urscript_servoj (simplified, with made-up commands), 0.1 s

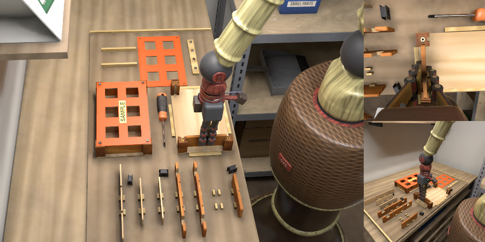R joints 18 2 41 112 1 24 4, 414 -126 70, 0 1 -100, -39 -92 0, 7. Torso joints 298. Base. Camera 978 623 1208, -35 -55 -75, -87 48 5
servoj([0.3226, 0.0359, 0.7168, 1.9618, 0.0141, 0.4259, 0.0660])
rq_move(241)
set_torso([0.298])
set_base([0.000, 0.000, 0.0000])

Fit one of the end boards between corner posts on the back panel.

servoj([0.3219, 0.0528, 0.7301, 1.9544, 0.0157, 0.4008, 0.0649])
rq_move(255)
set_base([0.000, 0.000, 0.0001])
